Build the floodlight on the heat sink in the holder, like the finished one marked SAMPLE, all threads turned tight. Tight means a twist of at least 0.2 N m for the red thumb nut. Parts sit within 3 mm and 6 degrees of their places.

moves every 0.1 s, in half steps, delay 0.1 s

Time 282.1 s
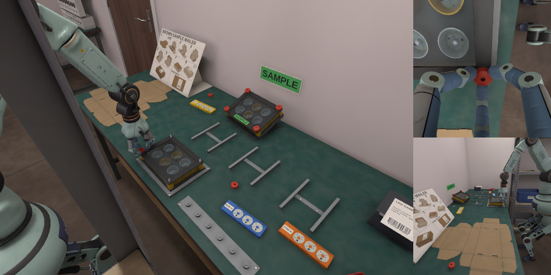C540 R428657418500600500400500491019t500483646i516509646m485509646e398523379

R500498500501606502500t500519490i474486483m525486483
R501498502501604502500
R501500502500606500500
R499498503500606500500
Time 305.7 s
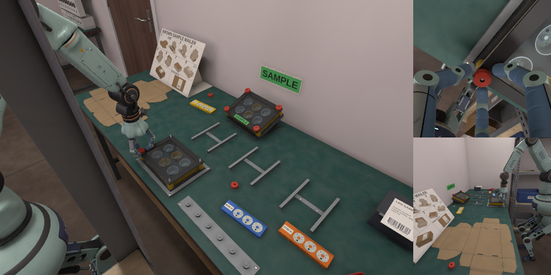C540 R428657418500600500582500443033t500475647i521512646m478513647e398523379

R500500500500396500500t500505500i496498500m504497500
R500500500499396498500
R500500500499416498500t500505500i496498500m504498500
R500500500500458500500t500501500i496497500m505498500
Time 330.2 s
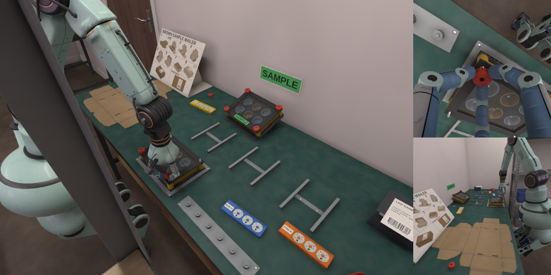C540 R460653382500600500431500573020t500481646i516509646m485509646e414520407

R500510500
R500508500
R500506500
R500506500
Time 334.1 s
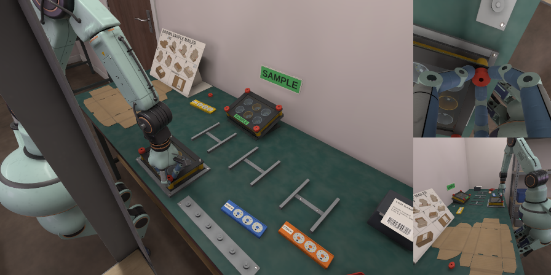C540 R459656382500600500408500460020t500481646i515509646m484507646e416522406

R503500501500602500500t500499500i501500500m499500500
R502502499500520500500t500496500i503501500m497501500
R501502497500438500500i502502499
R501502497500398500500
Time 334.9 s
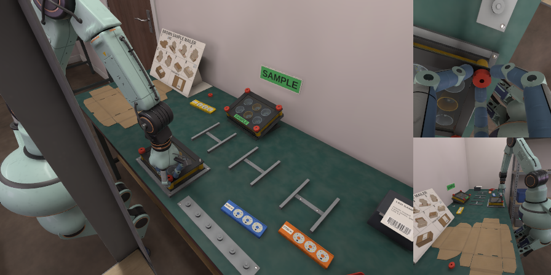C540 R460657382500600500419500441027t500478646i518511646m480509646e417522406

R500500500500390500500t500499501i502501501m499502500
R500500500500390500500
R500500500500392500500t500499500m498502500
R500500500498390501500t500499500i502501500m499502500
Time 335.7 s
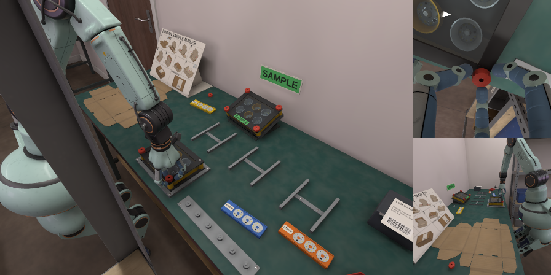C540 R460657382500600500567500426032t500476646i521512646m479512646e417522406

R500500500498390501500
R500500500498392501500
R500500500500390500500
R500500500500390500500
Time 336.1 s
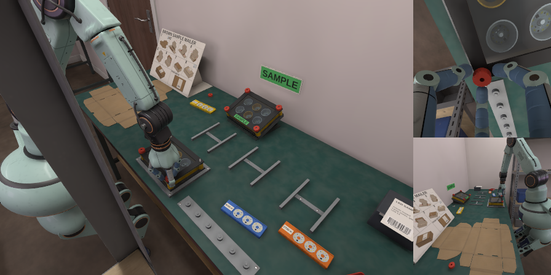C540 R460657382500600500600500500032t500476646i521512646m479512646e417522406

R500500500498388501500
R500500500498390501500
R500500500498390501500
R500500500498390501500
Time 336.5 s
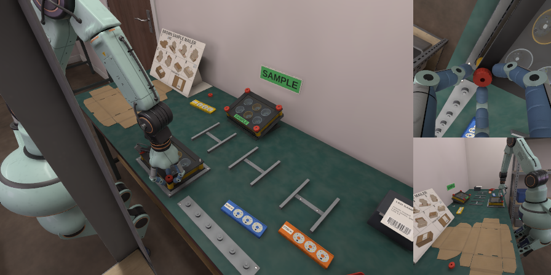C540 R460657382500600500567500574032t500476646i521512646m479512646e417522406

R500500500500390500500
R500500500500390500500
R500500500498390501500t500505500i496498500m504498500
R500500500498390501500
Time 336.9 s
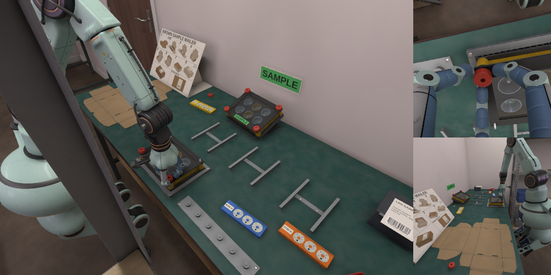C540 R460657382500600500490500600032t500476646i521512646m479512646e417522406

R500500500500398500500t500505500
R500500500500436500500t500505500i496498500m504498500
R500500500500476500500t500505500i496498500m504498500
Rt500501500i500499500m501500500
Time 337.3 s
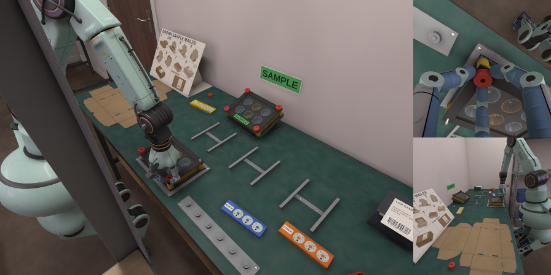C540 R460657382500600500429500571024t500481647i518511647m482510647e417522406

Rt500505498i494496497m506497497
R498502501500510500500t500509495i488492493m513493493
R500502500500548500500t500513493i484490490m517491490
R500500500500588500500i485491491m516491491
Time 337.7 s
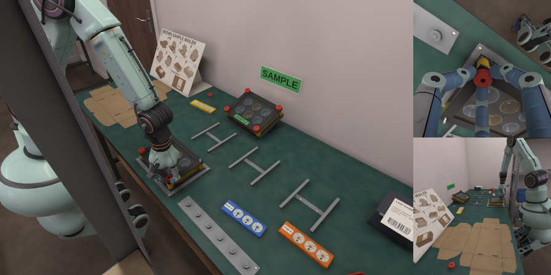C540 R460657382500600500430500571021t500483647i516510646m483509646e417522406

R500500500500606500500i485492492
R500498500500608500500m514490492
R500498500502610499500i484493492
R500500500502610499500
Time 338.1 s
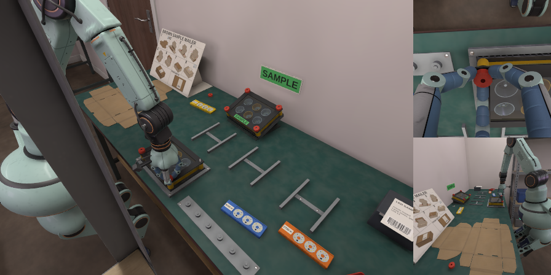C540 R460657382500600500496500600020t500483646i517509646m485510646e417522406

R500500500500612500500
R500498500500610500500
R502498499502610499500
R502500499502612499500
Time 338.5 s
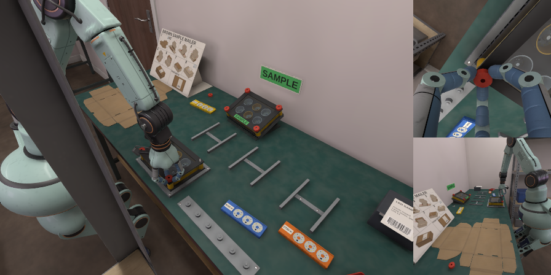C540 R459657382500600500571500570020t500483646i516509646m485510646e417522406

R502500499500612500500
R502500499500610500500
R502500499502610499500
R502500499502612499500i484494492m513490492
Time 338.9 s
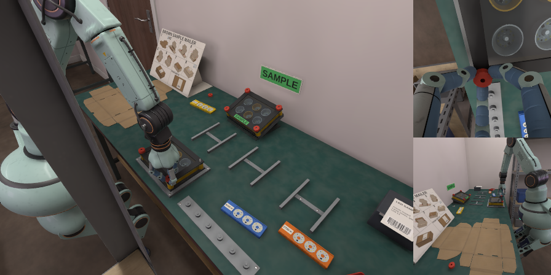C540 R459657382500600500599500483020t500483646i517508646m485509646e417523406

R502500499500610500500
R502500499500612500500
R501500497499610498500
R501500497499612498500
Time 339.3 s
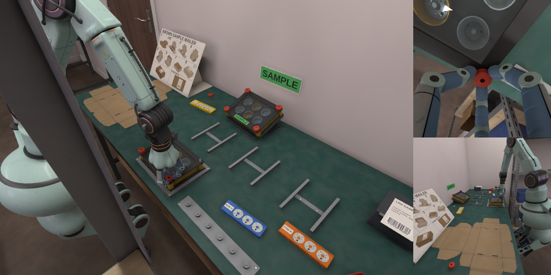C540 R459657382500600500562501421020t500483646i516509646m484508646e417523406

R501500497500612500500
R501500497502610499500
R501500497500610500500
R501500497500610500500
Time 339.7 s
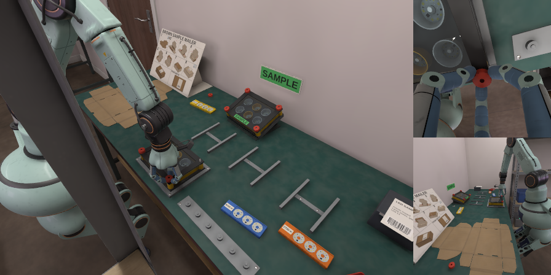C540 R460657382500600500482500402020t500482646i516509646m484508646e417523406

R499500498500612500500
R499500498500612500500
R499500498500610500500
R499500498500610500500t500510496i490495495m511494495
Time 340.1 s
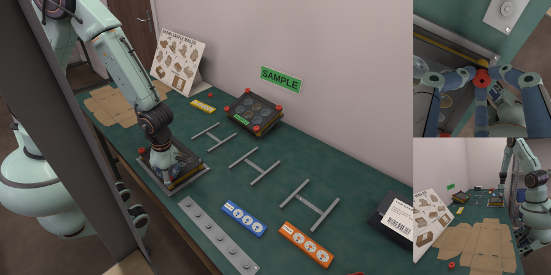C540 R460657382500600500415500447020t500482646i515509645m483508646e417523406

R499500498500610500500t500503499i496498499m504498499
R500500500500596500500t500499500i501500500m499500500
R500500500500518500500t500496500i503501500m498501500
R500500500500434500500t500495500i503502500m497501500
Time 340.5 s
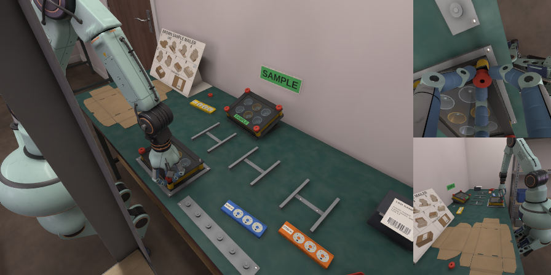C540 R460657382500600500403500524022t500482646i516509646m482509647e417523406

R500500500498398501500
R500500500498392501500t500498500i501501500
R500500500500390500500t500499500i501501500m499501500
R500500500500390500500t500499500i502501500m499502500
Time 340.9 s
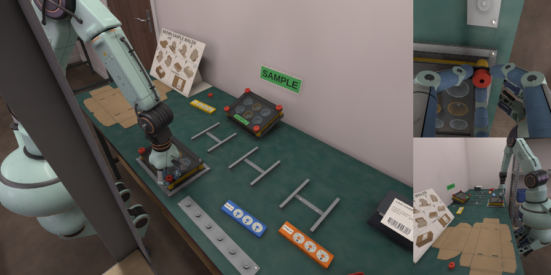C540 R460657382500600500408500461029t500477646i519511646m480510647e417523406

R500500500500390500500
R500500500500390500500t500499500
R500500500500392500500
R500500500500392500500
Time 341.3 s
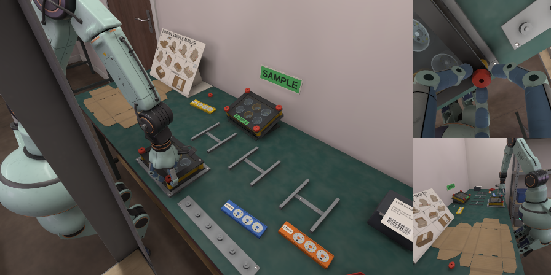C540 R460657382500600500468500405032t500476646i520512646m479511647e417523406

R500500500500390500500
R500500500500388500500
R500500500498390501500
R500500500498390501500
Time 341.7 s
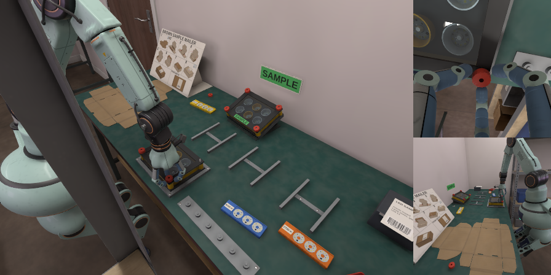C540 R460657382500600500549500413032t500476646i521512646m479512647e417523406

R500500500500390500500
R500500500500390500500
R500500500500390500500
R500500500498390501500
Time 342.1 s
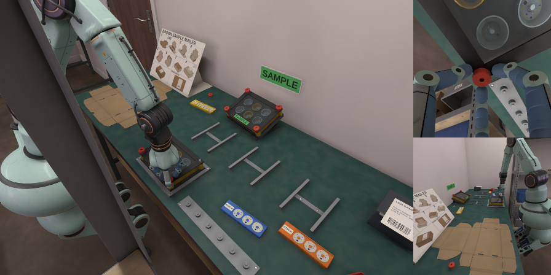C540 R460657382500600500597500477032t500476646i521512646m479512647e417523406

R500500500498390501500
R500500500500392500500
R500500500500390500500
R500500500498390501500
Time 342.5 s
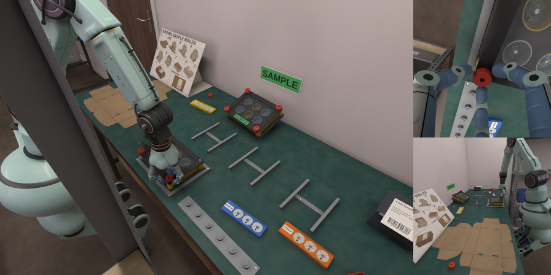C540 R460657382500600500582500557032t500476646i521512646m479512647e417522406

R500500500498390501500
R500500500500390500500
R500500500500388500500
R500500500498390501500t500505500i497498500m505498500
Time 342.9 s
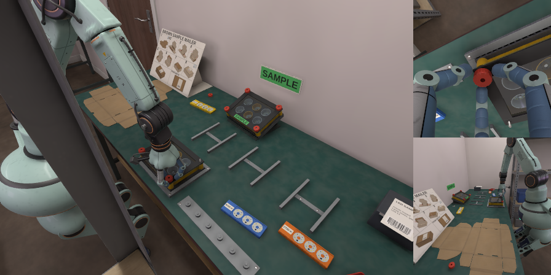C540 R460657382500600500513500599032t500476646i521512646m479512647e417523406

R500500500498390501500
R500500500500398500500
R500500500500438500500t500505500i497498500m505497500
R500500500500478500500t500505500i497498500m501500500
